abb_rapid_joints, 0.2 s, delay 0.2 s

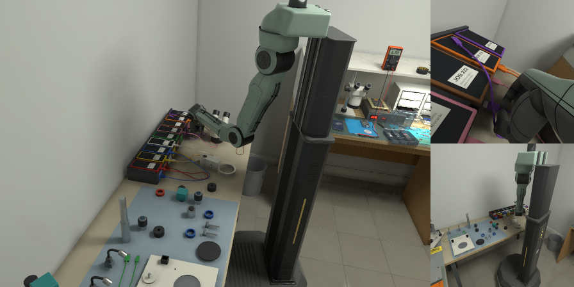R joints 55 12 81 -28 -66 65, 359 -516 775, 16 -7 -98, -36 -93 1, 0, tips 22 45 129, 25 65 131, 8 53 80, -13 50 71. Torso joints 693. Base. Camera 406 1177 1745, -9 -85 -52, -100 7 6
MoveAbsJ [54.7,12.1,80.6,-28.1,-65.7,65.4], vmax, fine, tool0;
g_MoveTo 0.0;
Set_thumb [22.3,44.6,128.7];
Set_index [24.8,64.6,131.3];
Set_middle [8.3,53.4,79.8];
Set_ring [-13.3,50.3,71.1];
Set_torso [693.4];
Set_base [0.0,0.0,0.0];

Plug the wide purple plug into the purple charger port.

MoveAbsJ [54.3,12.6,80.0,-28.3,-65.7,65.8], vmax, fine, tool0;
Set_thumb [22.2,47.6,127.6];
Set_index [24.9,61.2,129.1];
Set_middle [8.2,53.4,80.0];
Set_ring [-13.3,50.5,70.6];
